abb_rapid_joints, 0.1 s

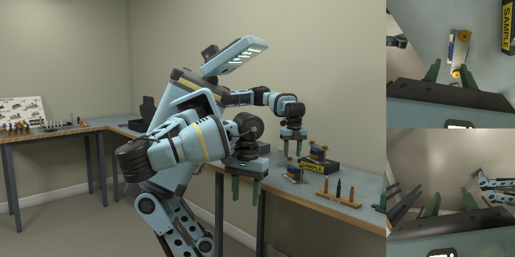R joints -41 61 82 134 90 -106 -46, 228 -504 170, 0 0 -100, -88 47 0, 49. L joints 120 27 -98 100 93 -83 -8, 489 95 128, 0 0 -100, 99 17 0, 46. Torso joints 417. Base. Camera 157 -1325 541, -9 97 -20, 100 9 -1
T_ROB_R: MoveAbsJ [-41.4,60.8,81.6,134.5,90.5,-106.3,-45.5], vmax, fine, tool0;
T_ROB_R: g_MoveTo 49.4;
T_ROB_L: MoveAbsJ [119.9,27.3,-97.8,100.4,92.7,-83.4,-7.8], vmax, fine, tool0;
T_ROB_L: g_MoveTo 46.3;
Set_torso [417.1];
Set_base [0.0,0.0,0.0];

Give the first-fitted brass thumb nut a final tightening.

T_ROB_R: MoveAbsJ [-41.2,60.8,82.0,134.5,90.8,-106.6,-45.5], vmax, fine, tool0;
T_ROB_L: MoveAbsJ [121.4,29.3,-99.1,103.4,93.5,-82.6,19.5], vmax, fine, tool0;
Set_torso [415.5];
Set_base [0.1,0.1,0.0];
